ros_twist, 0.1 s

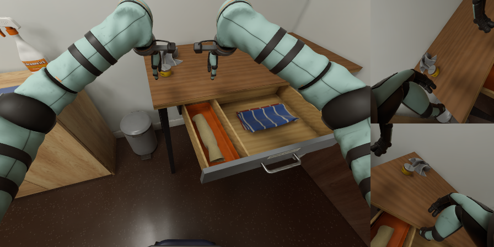R 674 -90 252, 0 0 -100, 100 1 0, 35, tips 12 16 104, 18 63 105, 3 63 105. L 674 101 252, 0 0 -100, -100 0 0, 35, tips 12 -16 104, 18 -63 105, 3 -63 105. Base. Head 0 36. Camera 214 3 530, 64 0 -77, 0 -100 0

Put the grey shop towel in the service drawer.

right_twist: {linear: {x: 0.000, y: 0.000, z: 0.000}, angular: {x: 0.00, y: 0.00, z: 0.00}}
right_gripper: {position: 0.035}
right_thumb: {thumb_x: 0.000, thumb_y: 0.000, thumb_z: 0.000}
right_index: {index_x: 0.000, index_y: 0.000, index_z: 0.000}
right_middle: {middle_x: 0.000, middle_y: 0.000, middle_z: 0.000}
left_twist: {linear: {x: 0.000, y: 0.000, z: 0.000}, angular: {x: 0.00, y: 0.00, z: 0.00}}
left_gripper: {position: 0.035}
left_thumb: {thumb_x: 0.000, thumb_y: 0.000, thumb_z: 0.000}
left_index: {index_x: 0.000, index_y: 0.000, index_z: 0.000}
left_middle: {middle_x: 0.000, middle_y: 0.000, middle_z: 0.000}
cmd_vel: {linear: {x: -0.017, y: 0.078}, angular: {z: -0.03}}
head: {pan: 0.00, tilt: 0.00}
